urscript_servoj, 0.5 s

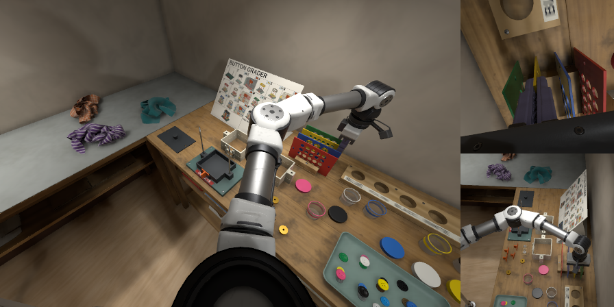R joints -3 97 93 66 82 90 60, 790 -325 107, 0 0 -100, -83 55 0, 3. Torso joints 602. Base. Head 10 47. Camera 248 13 593, 67 11 -73, 17 -99 0
servoj([-0.0450, 1.6934, 1.6208, 1.1582, 1.4391, 1.5784, 1.0441])
rq_move(249)
set_torso([0.602])
set_base([0.000, 0.000, 0.0000])
set_head([0.1690, 0.8219])

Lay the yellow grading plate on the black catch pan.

servoj([-0.0225, 1.7178, 1.6060, 1.1500, 1.4230, 1.6028, 1.0276])
rq_move(255)
set_head([0.1718, 0.8210])
